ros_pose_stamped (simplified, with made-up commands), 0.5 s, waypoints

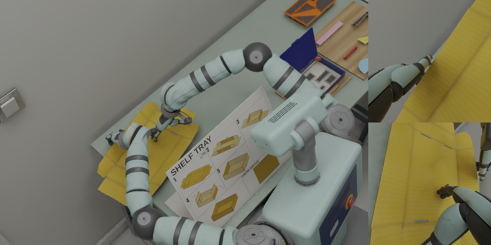R 586 -42 879, -19 -36 -91, 58 71 -40, 81, tips 13 -31 89, 18 110 90, 5 111 91. L 696 114 869, 2 10 -99, -100 7 -1, 0, tips 54 -80 67, 19 -70 88, 4 -70 94. Base. Camera -54 661 2340, 36 -43 -83, -82 -57 -6
right_pose: {position: {x: 0.5856, y: -0.0423, z: 0.8787}, orientation: {x: -0.319, y: -0.925, z: 0.205, w: 0.033}}
right_gripper: {position: 0.0806}
right_thumb: {thumb_x: 0.0132, thumb_y: -0.0313, thumb_z: 0.0893}
right_index: {index_x: 0.0181, index_y: 0.1099, index_z: 0.0898}
right_middle: {middle_x: 0.0047, middle_y: 0.1105, middle_z: 0.0914}
left_pose: {position: {x: 0.6960, y: 0.1135, z: 0.8692}, orientation: {x: -0.680, y: 0.732, z: 0.031, w: 0.040}}
left_gripper: {position: 0.0000}
left_thumb: {thumb_x: 0.0539, thumb_y: -0.0804, thumb_z: 0.0669}
left_index: {index_x: 0.0194, index_y: -0.0697, index_z: 0.0884}
left_middle: {middle_x: 0.0042, middle_y: -0.0702, middle_z: 0.0937}
base: {forward: 0.0000, left: 0.0000, turn_left: 0.000}

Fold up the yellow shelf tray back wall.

right_pose: {position: {x: 0.5840, y: -0.0444, z: 0.8721}, orientation: {x: -0.316, y: -0.922, z: 0.222, w: 0.039}}
right_thumb: {thumb_x: 0.0133, thumb_y: -0.0316, thumb_z: 0.0891}
right_index: {index_x: 0.0177, index_y: 0.1097, index_z: 0.0903}
right_middle: {middle_x: 0.0035, middle_y: 0.1130, middle_z: 0.0922}
left_pose: {position: {x: 0.6742, y: 0.1191, z: 0.8798}, orientation: {x: -0.604, y: 0.792, z: 0.050, w: 0.066}}
left_thumb: {thumb_x: 0.0540, thumb_y: -0.0802, thumb_z: 0.0670}
left_index: {index_x: 0.0191, index_y: -0.0644, index_z: 0.0875}
left_middle: {middle_x: 0.0039, middle_y: -0.0711, middle_z: 0.0934}
base: {forward: 0.0001, left: 0.0001, turn_left: 0.000}
